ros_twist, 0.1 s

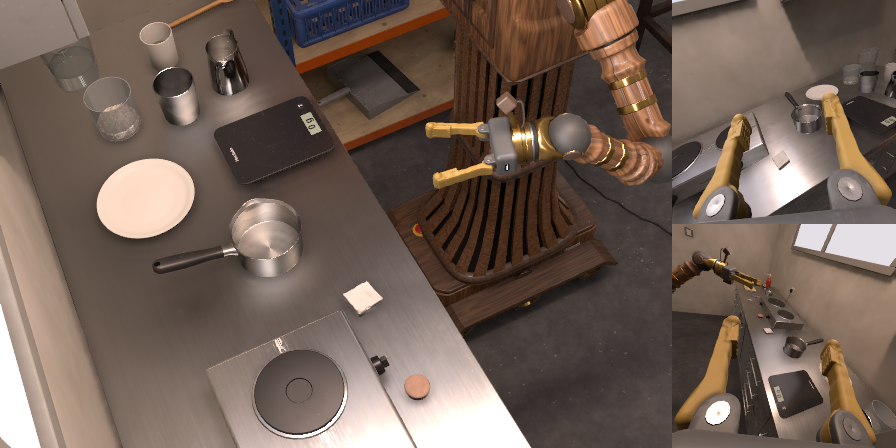R 374 -73 373, 42 90 -7, 91 -42 7, 100. L 441 410 307, 93 -37 -8, -37 -93 1, 89. Camera 898 1202 1444, -18 -54 -82, -90 42 -7

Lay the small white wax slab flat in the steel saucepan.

right_twist: {linear: {x: -0.008, y: -0.003, z: 0.004}, angular: {x: 0.00, y: 0.00, z: 0.00}}
right_gripper: {position: 0.100}
left_twist: {linear: {x: 0.066, y: 0.037, z: -0.080}, angular: {x: 0.00, y: -0.02, z: 0.05}}
left_gripper: {position: 0.089}
